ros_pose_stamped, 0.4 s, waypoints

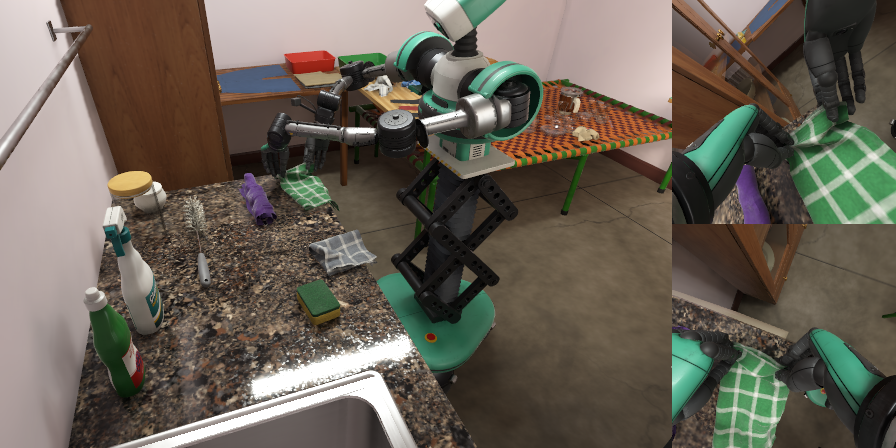R 464 -151 174, 42 62 -66, -1 -73 -69, 0, tips 14 40 124, 21 50 126, 4 48 126, -12 46 122, -28 49 110. L 553 -142 174, 0 -1 -100, 1 100 -1, 0, tips 15 -38 125, 22 -51 126, 4 -48 125, -13 -47 122, -28 -49 110. Base. Camera 803 1080 826, -27 -77 -57, -94 34 -1
right_pose: {position: {x: 0.4644, y: -0.1512, z: 0.1735}, orientation: {x: -0.908, y: 0.082, z: -0.196, w: 0.361}}
right_gripper: {position: 0.0000}
right_thumb: {thumb_x: 0.0139, thumb_y: 0.0400, thumb_z: 0.1243}
right_index: {index_x: 0.0213, index_y: 0.0504, index_z: 0.1257}
right_middle: {middle_x: 0.0045, middle_y: 0.0478, middle_z: 0.1259}
right_ring: {ring_x: -0.0124, ring_y: 0.0465, ring_z: 0.1220}
right_little: {little_x: -0.0279, little_y: 0.0491, little_z: 0.1097}
left_pose: {position: {x: 0.5526, y: -0.1425, z: 0.1739}, orientation: {x: -0.004, y: -1.000, z: 0.004, w: 0.002}}
left_gripper: {position: 0.0000}
left_thumb: {thumb_x: 0.0148, thumb_y: -0.0380, thumb_z: 0.1248}
left_index: {index_x: 0.0221, index_y: -0.0505, index_z: 0.1257}
left_middle: {middle_x: 0.0041, middle_y: -0.0478, middle_z: 0.1254}
left_ring: {ring_x: -0.0129, ring_y: -0.0473, ring_z: 0.1219}
left_little: {little_x: -0.0279, little_y: -0.0491, little_z: 0.1096}
base: {forward: 0.0000, left: 0.0000, turn_left: 0.000}

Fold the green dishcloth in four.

right_pose: {position: {x: 0.4677, y: -0.1513, z: 0.1745}, orientation: {x: -0.910, y: 0.081, z: -0.203, w: 0.352}}
right_thumb: {thumb_x: 0.0203, thumb_y: 0.0787, thumb_z: 0.1021}
right_index: {index_x: 0.0191, index_y: 0.0286, index_z: 0.1145}
right_middle: {middle_x: 0.0051, middle_y: 0.0357, middle_z: 0.1189}
right_ring: {ring_x: -0.0124, ring_y: 0.0464, ring_z: 0.1220}
right_little: {little_x: -0.0277, little_y: 0.0498, little_z: 0.1096}
left_pose: {position: {x: 0.5560, y: -0.1432, z: 0.1738}, orientation: {x: -0.004, y: -1.000, z: 0.004, w: 0.001}}
left_thumb: {thumb_x: 0.0201, thumb_y: -0.0785, thumb_z: 0.1022}
left_index: {index_x: 0.0178, index_y: -0.0264, index_z: 0.1137}
left_middle: {middle_x: 0.0051, middle_y: -0.0369, middle_z: 0.1192}
left_ring: {ring_x: -0.0129, ring_y: -0.0480, ring_z: 0.1211}
base: {forward: 0.0000, left: 0.0002, turn_left: 0.000}
